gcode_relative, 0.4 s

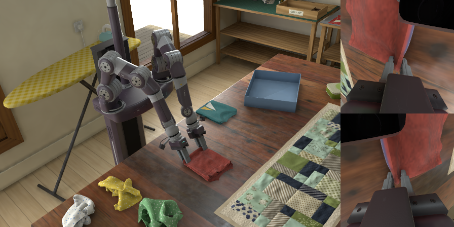R 449 -66 22, 48 0 -88, 88 -3 48, 22. L 453 65 22, 46 -1 -89, -89 4 -46, 21. Base. Camera 1377 -995 1214, -61 56 -56, 72 69 -9

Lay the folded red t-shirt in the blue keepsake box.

T1 G91 G1 X5.5 Y0.2 Z-2.6 A0.1 B-0.3 C0.0 S8.1
T2 G91 G1 X5.2 Y0.4 Z-2.1 A0.2 B-0.3 C0.0 S7.7
